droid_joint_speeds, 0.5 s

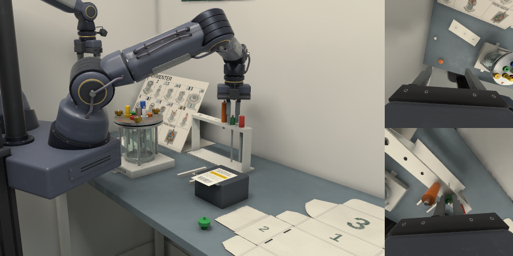R joints 45 52 49 74 -60 74 -16, 544 -389 938, 0 0 -100, 47 -88 0, 17. L joints -18 23 -9 96 -18 66 10, 462 184 1072, 0 0 -100, -13 -99 0, 82. Torso joints 567. Base. Camera -710 -932 1290, 84 47 -27, 49 -87 0

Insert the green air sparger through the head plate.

[-0.01, -0.10, 0.09, -0.05, 0.06, 0.16, -0.04, 1.00, 0.00, 0.00, 0.00, 0.00, 0.00, 0.00, 0.00, 0.26, 0.000, 0.000, 0.000, 0.000]
